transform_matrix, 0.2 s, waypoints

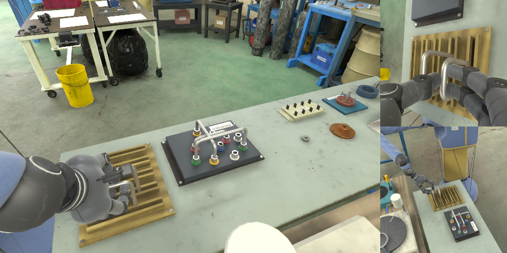R 655 -364 148, 16 60 -79, 14 -80 -58, 5, tips 0 -14 175, 15 14 177, -15 13 177. Camera 759 -699 562, 15 76 -63, 98 -20 -1
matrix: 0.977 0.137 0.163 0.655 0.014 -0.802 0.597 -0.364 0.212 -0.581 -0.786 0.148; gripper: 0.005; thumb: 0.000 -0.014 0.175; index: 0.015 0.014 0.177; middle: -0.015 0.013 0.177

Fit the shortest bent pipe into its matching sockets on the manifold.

matrix: 0.977 0.130 0.167 0.656 0.005 -0.803 0.596 -0.363 0.212 -0.582 -0.785 0.162; gripper: 0.000; thumb: 0.000 0.005 0.166; index: 0.015 -0.002 0.171; middle: -0.015 -0.003 0.171
